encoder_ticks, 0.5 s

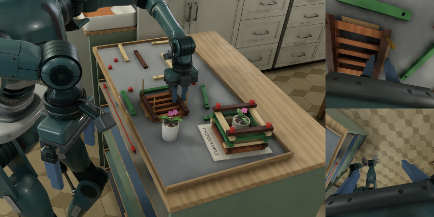R joints -14 129 20 117 -54 76 -145, 367 -311 290, 0 0 -100, 0 -100 0, 110. L joints 73 62 -91 108 -103 77 -3, 418 293 43, 0 0 -100, 77 64 0, 26. Torso joints 435. Base. Camera 651 -709 781, -22 76 -61, 95 31 5
1892,3519,2279,3384,1429,2908,395,110,2877,2753,1013,3274,877,2929,2016,26,435,0,0,2048

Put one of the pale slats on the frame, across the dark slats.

1892,3519,2279,3384,1429,2908,395,110,2916,2772,1041,3302,915,2984,2016,26,435,0,0,2048
